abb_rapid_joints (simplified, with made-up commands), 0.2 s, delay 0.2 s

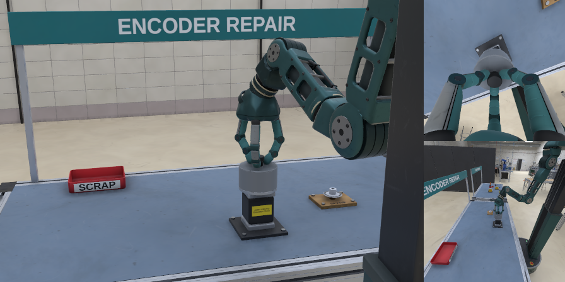R joints -18 9 111 15 -83 159, 450 149 168, 0 0 -100, -74 -67 0, 21, tips 0 -19 152, 17 10 152, -16 9 152. Torso joints 845. Base. Camera -553 331 476, 96 -8 -25, -8 -100 -1
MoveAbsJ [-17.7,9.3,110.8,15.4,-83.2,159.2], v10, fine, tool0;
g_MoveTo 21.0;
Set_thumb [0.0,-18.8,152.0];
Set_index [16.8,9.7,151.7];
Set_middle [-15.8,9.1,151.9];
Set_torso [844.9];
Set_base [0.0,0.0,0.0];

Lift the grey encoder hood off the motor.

MoveAbsJ [-17.5,9.4,111.5,15.5,-83.8,159.2], v20, fine, tool0;
g_MoveTo 27.5;
Set_thumb [0.0,13.2,130.2];
Set_index [-22.2,-13.3,116.7];
Set_middle [23.3,-13.9,115.9];
Set_base [-0.2,0.0,0.0];
